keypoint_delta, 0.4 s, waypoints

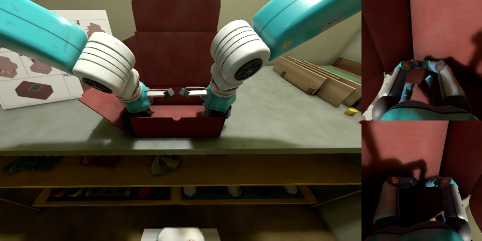R 103 245 311, 6 89 45, 70 -36 62, 25, tips 0 -22 120, 18 0 119, 0 17 119, -16 0 119. L -117 240 324, 0 81 59, 72 41 -56, 6, tips 0 10 123, 8 0 122, 0 -9 123, -6 0 123. Base. Head 0 43. Camera 269, 0 68 73, 100 0 0

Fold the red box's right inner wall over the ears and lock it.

R500501501505498505495503495t500504500i497500500m500495500r505500500 L500501502496498502504503496t500490494i486500492m500516491r515500491 B500500500
